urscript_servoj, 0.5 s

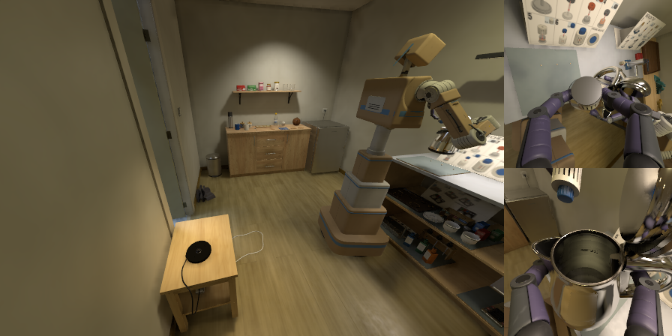R joints 21 34 -24 112 -54 -14 139, 425 -85 296, 42 80 -42, 89 -46 0, 108, tips 0 -61 147, 0 63 147. L joints 102 28 -93 114 -54 -13 -84, 443 37 394, 41 -51 -76, 6 -81 58, 37, tips 0 26 145, 0 -27 146. Torso joints 705. Base. Camera -973 -1319 615, -2 90 -44, 100 3 0
servoj([0.3729, 0.5863, -0.4246, 1.9499, -0.9421, -0.2413, 2.4236]) # right
rq_move(38) # right
set_thumb([0.000, -0.061, 0.147]) # right
set_index([0.000, 0.063, 0.147]) # right
servoj([1.7814, 0.4826, -1.6277, 1.9856, -0.9485, -0.2278, -1.4644]) # left
rq_move(180) # left
set_thumb([0.000, 0.026, 0.145]) # left
set_index([0.000, -0.027, 0.146]) # left
set_torso([0.705])
set_base([0.000, 0.000, 0.0000])

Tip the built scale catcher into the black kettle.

servoj([0.3820, 0.5476, -0.4509, 1.9574, -0.9279, -0.2984, 2.4209]) # right
rq_move(67) # right
set_thumb([0.000, -0.027, 0.147]) # right
set_index([0.000, 0.018, 0.149]) # right
servoj([1.9683, 0.1558, -1.6982, 2.0031, -1.0723, -0.3790, -1.6114]) # left
rq_move(211) # left
set_thumb([0.000, 0.002, 0.136]) # left
set_index([0.000, 0.007, 0.132]) # left
